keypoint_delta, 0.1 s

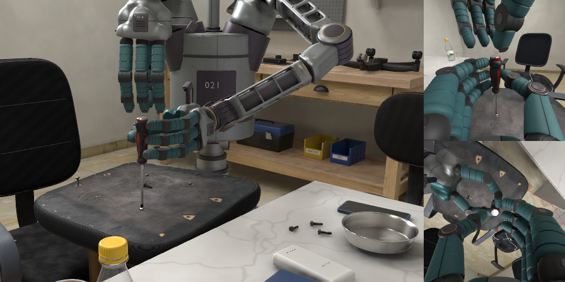R -156 207 1229, 0 100 0, -2 0 -100, 38, tips 0 -34 232, 37 31 234, 0 32 234, -37 32 235. L -160 307 1236, -56 0 -83, -83 0 56, 24, tips 0 31 232, 37 -24 229, 0 -22 231, -37 -17 236. Camera 461, 0 25 97, 100 -1 0

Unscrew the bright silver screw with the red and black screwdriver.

R499501494529500496475500500t500500500i500500500m500500500r500500500 L500504501512502492487502508t500469488i500510496m500531486r500512496
